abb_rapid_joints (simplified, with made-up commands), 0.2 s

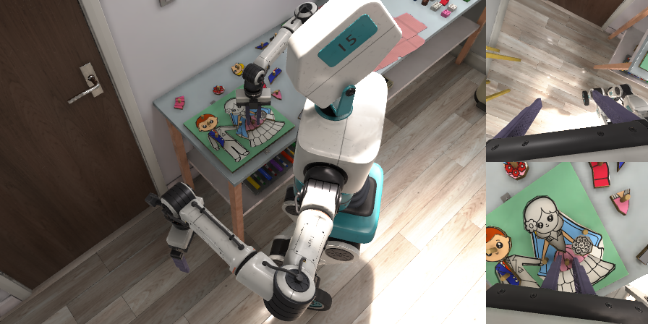R joints 82 58 -101 124 -103 78 -40, 359 -232 29, 0 0 -100, -95 -30 0, 27. L joints -3 112 16 113 116 -92 27, 349 404 267, 0 0 -100, 0 -100 0, 128. Torso joints 308. Base. Camera 84 754 1304, 17 -52 -84, -96 -28 -2
T_ROB_R: MoveAbsJ [82.4,58.4,-100.8,123.6,-103.0,77.9,-40.5], v10, fine, tool0;
T_ROB_R: g_MoveTo 27.1;
T_ROB_L: MoveAbsJ [-2.6,112.3,15.8,113.2,115.5,-92.4,27.3], v10, fine, tool0;
T_ROB_L: g_MoveTo 128.0;
Set_torso [307.9];
Set_base [0.0,0.0,0.0];

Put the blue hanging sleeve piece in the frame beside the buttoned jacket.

T_ROB_R: MoveAbsJ [83.0,58.6,-100.3,124.0,-102.3,78.6,-40.5], v40, fine, tool0;
